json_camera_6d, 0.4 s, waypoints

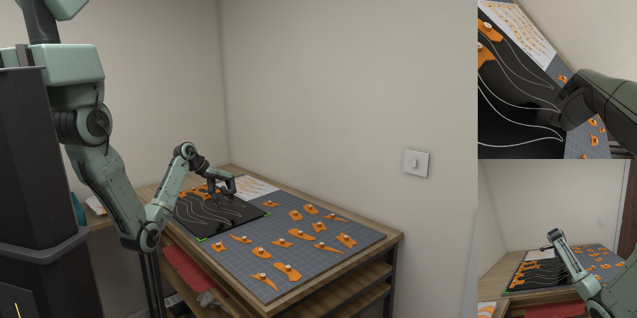R -56 170 1346, 21 97 11, 85 -24 47, 14, tips 19 33 149, 20 80 151, 8 52 90, -13 48 79. Base. Camera 628, -7 -95 -29
{"arm": {"position": [-0.056, 0.170, 1.346], "rotation": [-0.480, 0.001, 0.877, 0.851, -0.240, 0.467], "gripper": 0.014, "thumb": [0.019, 0.033, 0.149], "index": [0.020, 0.080, 0.151], "middle": [0.008, 0.052, 0.090], "ring": [-0.013, 0.048, 0.079]}, "base": [0.000, 0.000, 0.000]}

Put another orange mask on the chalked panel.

{"arm": {"position": [0.009, 0.203, 1.223], "rotation": [-0.492, -0.065, 0.868, 0.853, -0.235, 0.466], "gripper": 0.015, "thumb": [0.019, 0.033, 0.149], "index": [0.020, 0.080, 0.151], "middle": [0.007, 0.052, 0.090], "ring": [-0.013, 0.048, 0.079]}, "base": [0.000, 0.000, 0.000]}
